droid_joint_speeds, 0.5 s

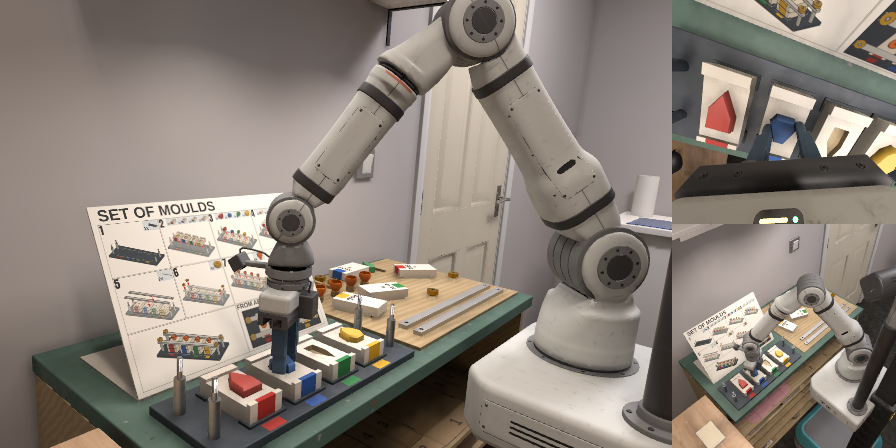R joints -46 31 115 0 34 21, 395 341 932, 0 0 -100, 42 -91 0, 33. Torso joints 545. Base. Camera -123 848 1286, 64 -75 -18, -75 -66 6

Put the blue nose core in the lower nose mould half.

[0.00, 0.00, 0.00, 0.00, 0.00, -0.01, 0.56, 0.000, 0.000, 0.000, 0.000]
